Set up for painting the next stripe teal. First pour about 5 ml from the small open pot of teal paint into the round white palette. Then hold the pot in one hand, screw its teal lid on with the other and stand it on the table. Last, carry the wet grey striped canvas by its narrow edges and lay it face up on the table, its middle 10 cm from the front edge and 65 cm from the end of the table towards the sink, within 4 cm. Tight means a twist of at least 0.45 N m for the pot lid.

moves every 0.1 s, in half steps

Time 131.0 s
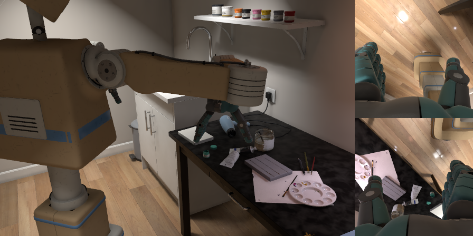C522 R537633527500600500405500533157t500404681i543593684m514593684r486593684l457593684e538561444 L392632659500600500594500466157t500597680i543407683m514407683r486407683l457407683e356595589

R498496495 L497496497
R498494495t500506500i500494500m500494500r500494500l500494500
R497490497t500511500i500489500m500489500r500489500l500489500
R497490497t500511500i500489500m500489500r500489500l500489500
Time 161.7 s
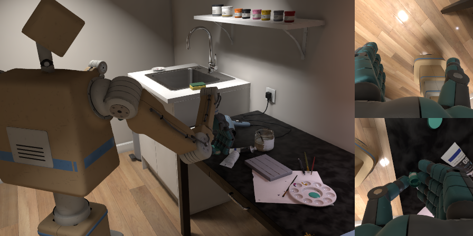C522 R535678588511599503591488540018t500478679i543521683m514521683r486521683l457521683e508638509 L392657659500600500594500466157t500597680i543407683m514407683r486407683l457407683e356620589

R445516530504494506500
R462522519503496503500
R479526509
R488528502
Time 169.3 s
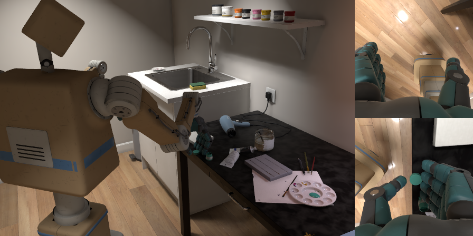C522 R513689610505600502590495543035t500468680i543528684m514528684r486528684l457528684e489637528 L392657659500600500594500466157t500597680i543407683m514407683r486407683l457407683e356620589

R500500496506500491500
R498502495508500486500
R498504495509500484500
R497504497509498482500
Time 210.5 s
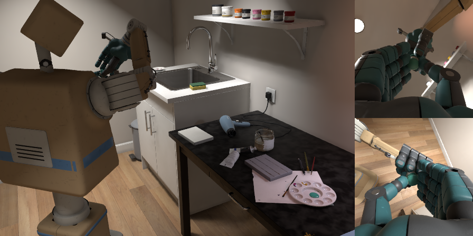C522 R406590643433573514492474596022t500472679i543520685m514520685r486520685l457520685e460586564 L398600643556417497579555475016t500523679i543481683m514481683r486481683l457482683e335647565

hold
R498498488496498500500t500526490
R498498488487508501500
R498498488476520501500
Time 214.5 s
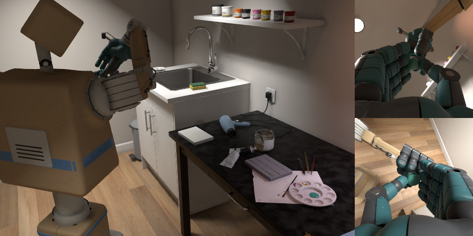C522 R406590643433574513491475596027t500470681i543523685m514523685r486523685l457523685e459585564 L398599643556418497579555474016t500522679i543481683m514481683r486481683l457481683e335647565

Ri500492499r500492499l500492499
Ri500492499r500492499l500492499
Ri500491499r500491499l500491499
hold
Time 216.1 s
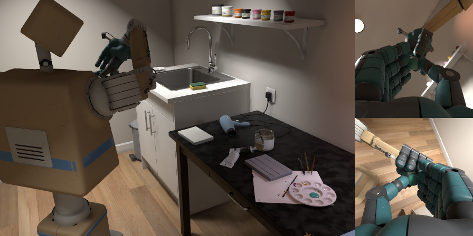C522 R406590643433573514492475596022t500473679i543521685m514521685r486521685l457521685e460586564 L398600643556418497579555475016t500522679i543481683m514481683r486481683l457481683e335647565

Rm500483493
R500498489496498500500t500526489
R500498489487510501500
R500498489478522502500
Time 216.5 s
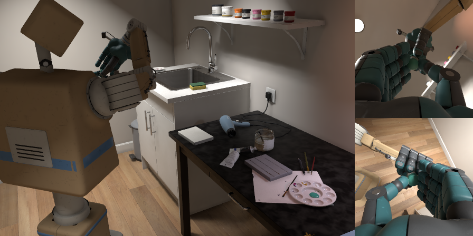C522 R406590643434573514498480598021t500474679i543521685m514521685r486520685l457520685e459586564 L398600643556417497579555475016t500522679i543481683m514481683r486481683l457481683e335647565

R500498489471528502500
R500498489469528503500
R499498491469530503500
R499498491469530503500m500483493
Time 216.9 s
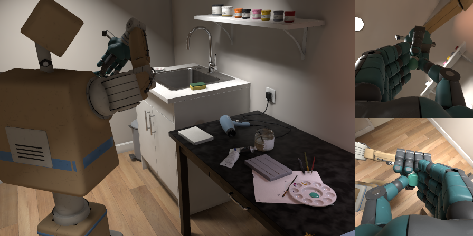C522 R406590643435575513520500598021t500473679i543520684m514520684r486520684l457520684e459585564 L398600643556418497579555473016t500522679i543481683m514481683r486481683l457481683e335647565

R499498491469532503500
R499498491471530502500
R499498491480520501500
hold
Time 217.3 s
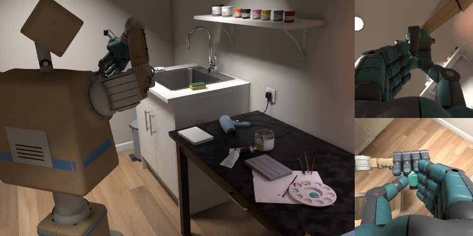C522 R406590643436576512535514593021t500473679i543519684m514519684r486519684l457519684e458584564 L398600643556418497579555472016t500522679i543481683m514480683r486481683l457481683e335647565

hold
R501498492503496499500t500524491i500485495m500485495r500485495l500485495 Lt500477490m500511496
R501498492509488499500t500521492i500487495m500487495r500487495l500487495 Lt500480492i500509497m500509497r500509497l500509497
R501498492506492500500t500519494i500488496m500488496r500488496l500488496 Lt500483493i500508497m500508497r500507497l500508497
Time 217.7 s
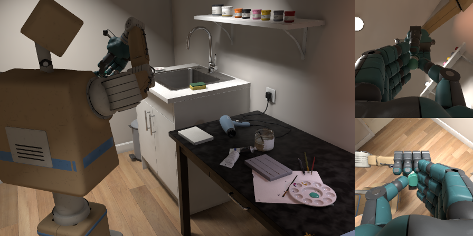C522 R406590643436576512528509595021t500473679i543519684m514519684r486519684l457519684e458584564 L398599643556418497579555473016t500522679i543480683m514480683r486480683l457481683e335647565

Rt500517494i500489496m500489496l500489496 Lt500484494i500507498r500507498l500507498
Rt500512496i500491497m500491497r500490497l500491497 Lt500485495m500507498r500506498l500506498
Lt500486495i500506498
Rt500510498i500493498m500493498r500493498l500493498 Lt500487496m500506498r500506498l500506498
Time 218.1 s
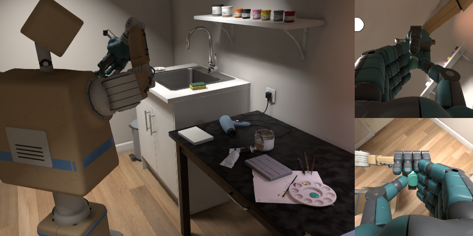C522 R406590643436575513528508596022t500472680i543519684m514519684r486519684l457519684e459584564 L398599643556418497579555473017t500523679i543480683m514480683r486480683l457480683e335647566

Rt500504499i500498499m500498499r500498499l500498499
Rt500500499i500501500m500501500r500501500l500501500 Lt500488496i500506498r500505498
Rt500499500i500502500m500502500r500502500l500502500
Rt500499500i500502500m500502500r500502500l500502500 Ll500505498
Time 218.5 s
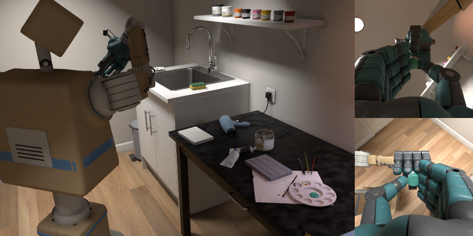C522 R406590643436575512529509595026t500471680i543522685m514522685r486522685l457522685e459584564 L398600643557418497579555474017t500523679i543480683m514480683r486480683l457480683e335647566

R500500494t500498500i500502500m500502500r500502500l500502500 Li500505498
Rt500494500i500506499m500506499r500506499l500506499
Rt500492500i500509499m500511499r500511499l500509499
Rt500494500i500507499m500511498r500509499l500507499 Lt500492498i500503499m500504499r500503499l500503499
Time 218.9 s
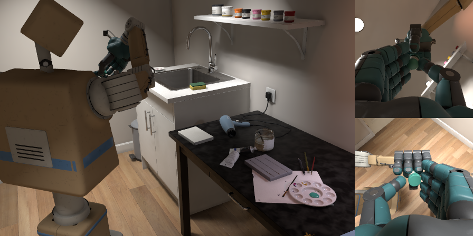C522 R406590643436576512529509595038t500466680i543530684m514530684r486530684l457530684e458584564 L398599644557418497579555474017t500523679i543480683m514480683r486480683l457480683e335647566

R500496494t500498500m500505499r500504499
Rt500501501m500501500
Rt500502500i500499500m500499500r500499500l500499500
R500498494i500498500m500498500r500498500l500498500
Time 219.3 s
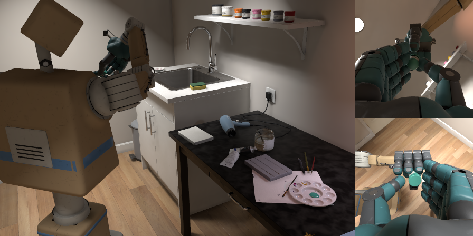C522 R406590643436576512529510595041t500465680i543531683m514531683r486531683l457531683e458584564 L398599644556418497579555474018t500523680i543480683m514480683r486480683l457480683e335647566

Rt500507500i500492500m500492500r500492500l500492500
Rt500512500i500488500m500488500r500488500l500488500
Rt500504500i500499500m500499500r500499500l500499500
Rt500507498i500500499m500500499r500500499l500500499
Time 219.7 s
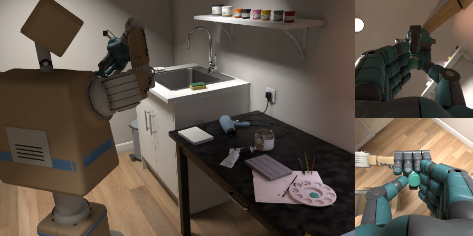C522 R405591643436576512529510595028t500472680i543525684m514525684r486525684l457525684e458584564 L398599643556418497579555474018t500523680i543480683m514480683r486480683l457480683e335647566

Rt500509496i500499498m500499498r500499498l500499498 Lt500490497i500504499r500504499l500504499
Rt500511496m500496499 Lt500492497r500503499
Rt500511496i500494499m500494499r500494499l500494499
hold
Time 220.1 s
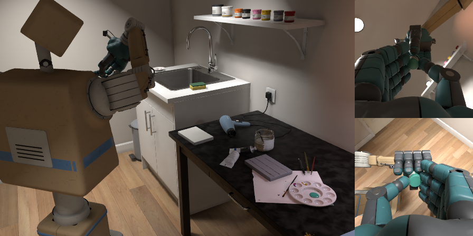C522 R405591642436576512529510595024t500475679i543525683m514525683r486525683l457525683e458584564 L398599644557418497579555474018t500523680i543480683m514480683r486480683l457480683e335647566

Rt500509497m500494499
Rt500510497 Lt500491497
Lt500490497r500504499
Lt500488496i500505498m500506498r500505498l500505498
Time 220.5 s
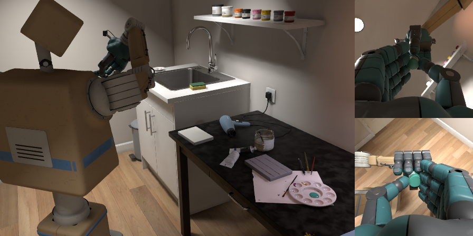C522 R405591642436576512529510595023t500475679i543524683m514524683r486524683l457524683e458584564 L398599644557418497579555474017t500523680i543480683m514480683r486480683l457480683e335647566

Lt500491497i500504499m500504499r500504499l500504499
Lt500497499i500501500m500501500r500501500l500501500
Lt500501500i500499500m500499500r500499500l500499500
Lt500502500i500499500m500499500r500499500l500499500
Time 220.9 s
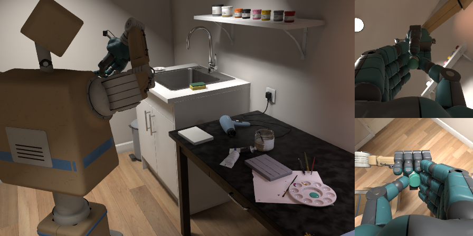C522 R405591642436576512529510595023t500475679i543524683m514524683r486524683l457524683e458584564 L398599644557418497579555474020t500524680i543479684m514479684r486479684l457479684e335647566

Lt500502500i500498500m500498500r500498500l500498500
Rt500505499i500497499m500496499r500496499l500497499 Lt500502500i500497500m500497500r500497500l500497500
Lt500506500i500494500m500493500r500494500l500494500
Lt500510500i500492500m500490500r500492500l500492500
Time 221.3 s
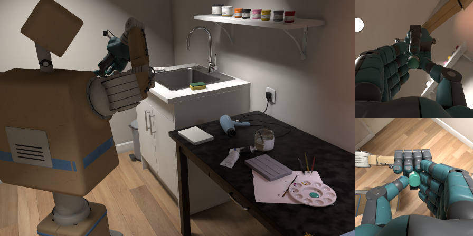C522 R405591642436576512529510595024t500475679i543524683m514524683r486524683l457524683e458584564 L398599644556418497579555474028t500528680i543474684m514474684r486474684l457474684e335647566

Lt500508500m500493500
hold
hold
hold
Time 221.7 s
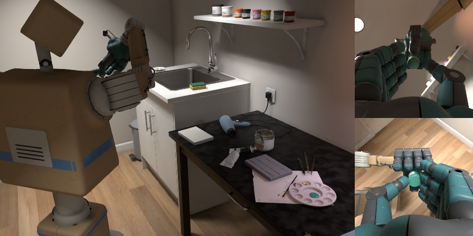C522 R405591642436576512529510595024t500475679i543524683m514524683r486524683l457524683e458584564 L398599644556418497579555474039t500534680i543469684m514469684r486469684l457469684e335647566

hold
hold
L500498496t500503501i500497500m500497500r500497500l500497500
L491508496t500508501i500492500m500492500r500492500l500492500
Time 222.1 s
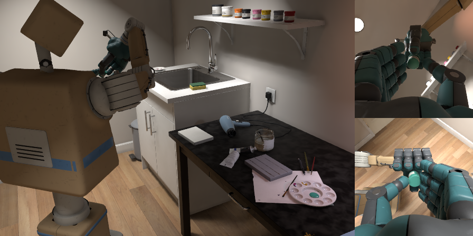C522 R405591642436576512529510595024t500475679i543524683m514524683r486524683l457524683e458584564 L398600644556418497579555474042t500535680i543468684m514468684r486468684l457468684e335647566

L479520498
R509496495 L468530498t500506500
R517498496 L464536499
R535506494499504497500 L468534500
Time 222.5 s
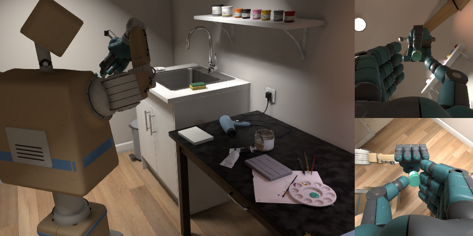C522 R408591643436576512530510595024t500474679i543524683m514524683r486524683l457524683e459584564 L390608644557418497579555474055t500542681i543461684m514461684r486461684l457461684e333646566

R550520494497508497500 L477524499
R563538493496510494500 L491508496
R574552493495512491500 L500498496
R578558492495512491500
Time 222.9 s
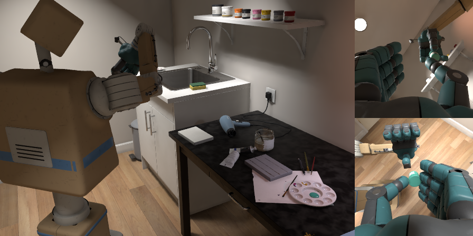C522 R423601642441579515538511592024t500474679i543524683m514524683r486524683l457524683e465592562 L388610645557418497579555474055t500542681i543461684m514461684r486461684l457461684e332646567

R579562491495514491500 L500496496
R578562488495514491500
R578562488495514491500
R581562487495514491500
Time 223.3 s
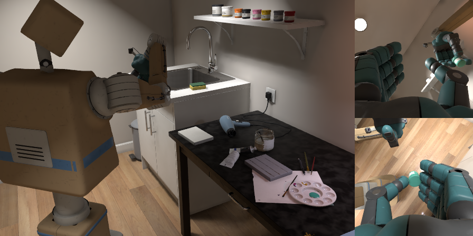C522 R440615641448583518549512587024t500474679i543524683m514524683r486524683l457524683e473602558 L388611645557418497579555474055t500542681i543461684m514461684r486461684l457461684e332646567

R579562484496514490500
R578562482494516489500
R577560479494514489500t500507498i500496499r500495498l500496499
R579560475494514489500
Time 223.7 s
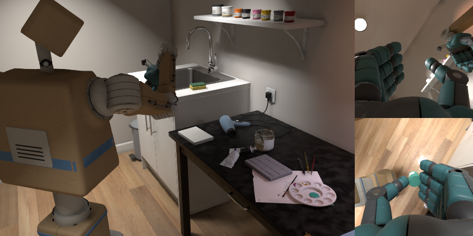C522 R458630637457588520559511580024t500475679i543524683m514524683r486524683l457524683e480611552 L388611645557418497579555474055t500542681i543461684m514461684r486461684l457461684e332645567

R579558475494516489500
R580558472494516489500
R577556468494514487500
R579556465494514487500
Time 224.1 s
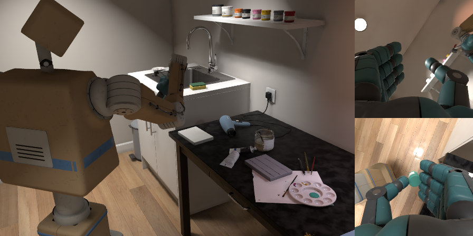C522 R475643632467592520569509572024t500475679i543524683m514524683r486524683l457524683e486619545 L388611645557418497579555474055t500542681i543461684m514461684r486461684l457461684e332645567

R575554463493514486500r500495498
R576554459493516486500t500506498
R575550459493516486500t500507498
R578550456491514486500t500506498
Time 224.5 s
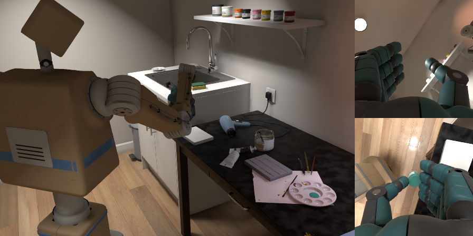C522 R492655623479596518577505563024t500474679i543524683m514524683r486524683l457524683e492626537 L388611644557418497579555474055t500542681i543461684m514461684r486461684l457461684e332645567

R575548452489514485500t500507498
R575548448489516485500t500506499
R573546447490516483500
R574544443490514483500
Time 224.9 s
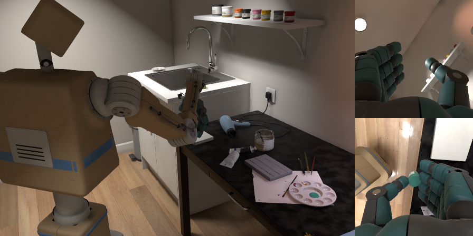C522 R509667612492599512585500553024t500474680i543524683m514524683r486524683l457524683e497631529 L388611644557418497579555474055t500542681i543461684m514461684r486461684l457461684e332645567

R570540444490514483500t500507498r500495498
R565540444489514485500
R557542449490512487500t500508497
R541540462492510488500t500507498
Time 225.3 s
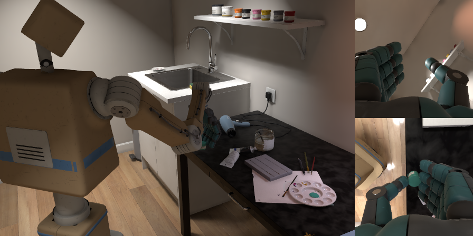C522 R523677601503600505589495545024t500474680i543524683m514524683r486523683l457523683e500635521 L388610644557418497579555474055t500542681i543461684m514461684r486461684l457461684e332645567

R527536474495506491500
R512526486t500508498
R503518493t500507498
R498508499
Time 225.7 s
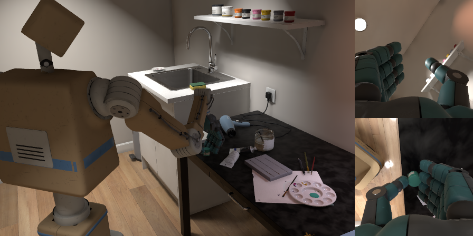C522 R526683599505600503590494544024t500474680i543524683m514524683r486523683l457523683e500637519 L388610644557418497579555474055t500542681i543461684m514461684r486461684l457461684e332645567

hold
R499496497
hold
hold
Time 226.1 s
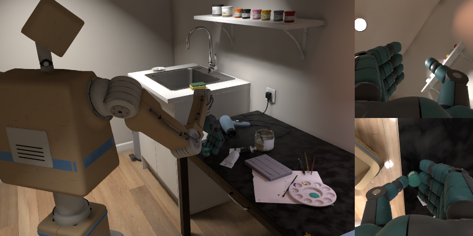C522 R526683599505600503590494544024t500474680i543524683m514524683r486523683l457523683e500637519 L388610644557418497579555474055t500542681i543461684m514461684r486461684l457461684e332645567

hold
R498496499
R497496501
hold
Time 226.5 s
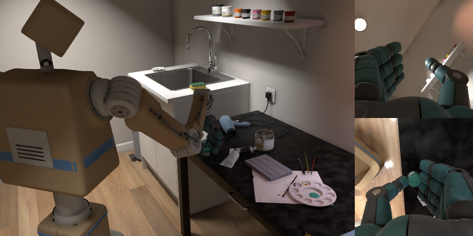C522 R526683599505600503590494544024t500474680i543524683m514524683r486523683l457523683e499637519 L388611644557418497579555474055t500542681i543461684m514461684r486461684l457461684e332645567

hold
hold
hold
hold
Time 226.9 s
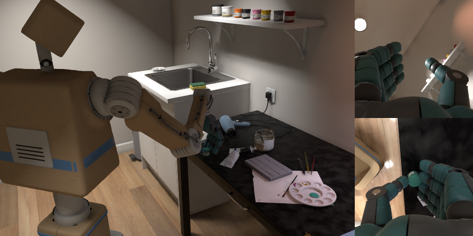C522 R526683599505600503590494544024t500474680i543524683m514524683r486523683l457523683e499637519 L388611644557418497579555474055t500542681i543461684m514461684r486461684l457461684e332645567

hold
hold
hold
Rm500498500
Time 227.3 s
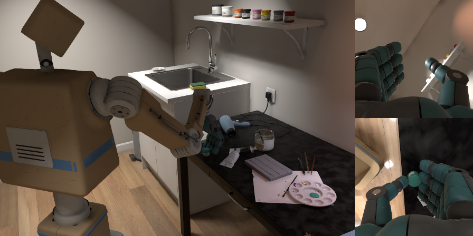C522 R526683599505600503590494544024t500474680i543524683m514524683r486523683l457523683e499637519 L388611644557418497579555474055t500542681i543461684m514461684r486461684l457461684e332645567

hold
hold
R499500497
R499502497
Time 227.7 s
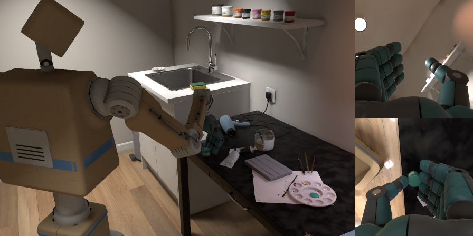C522 R526683599505600503590494544024t500474680i543524683m514524683r486524683l457524683e499637519 L388611644557418497579555474055t500542681i543461684m514461684r486461684l457461684e332645567

R499506497
R499508497
R499506497
R498502499t500504499i500498500m500499500r500496499l500498500
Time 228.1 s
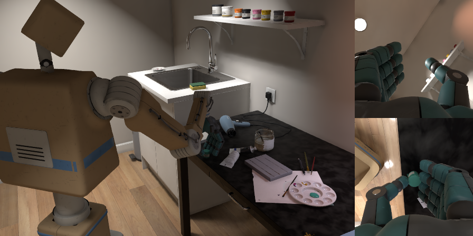C522 R526685599505600503590494544024t500474680i543524683m514524683r486524683l457524683e499638519 L388611644557418497579555474055t500542681i543461684m514461684r486461684l457461684e332645567

Rt500501500i500499500r500499500l500499500
Rt500499500i500501500m500501500r500501500l500501500
Rt500499500i500501500m500501500r500501500l500501500
Rt500498500i500502500m500502500r500502500l500502500
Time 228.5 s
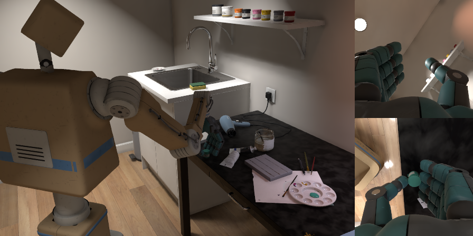C522 R526685599506600503590494544027t500472680i543525683m514525683r486525683l457525683e499638519 L388611644557418497579555474055t500542681i543461684m514461684r486461684l457461684e332645567

Rt500498500i500503500m500503500r500503500l500503500
Rt500495500i500505500m500506500r500505500l500505500
Rt500494500
Ri500503500m500503500r500503500l500503500
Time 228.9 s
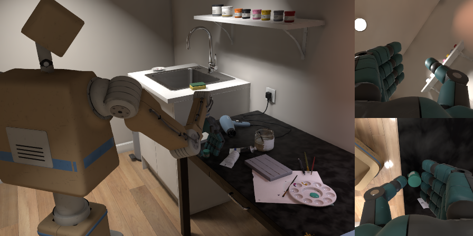C522 R526685599505600503590494544036t500468680i543530683m514530683r486530683l457530683e499638519 L388611644557418497579555474055t500542681i543461684m514461684r486461684l457461684e332645567

Rt500497500
Rm500501500
hold
hold
